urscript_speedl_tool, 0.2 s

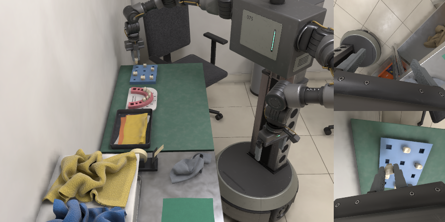R -237 992 1756, 0 100 0, 95 0 31, 21. L 361 947 894, 0 100 1, -89 0 -45, 108. Base. Camera 1096, -3 63 78, 100 5 0

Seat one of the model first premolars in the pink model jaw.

speedl(in_tool([-0.152, -0.032, 0.001, 0.00, 0.01, -0.67]), a=5) # right
rq_move(254) # right
speedl(in_tool([0.000, 0.000, 0.000, 0.00, 0.00, 0.00]), a=5) # left
rq_move(5) # left
set_base([0.000, 0.000, 0.00])
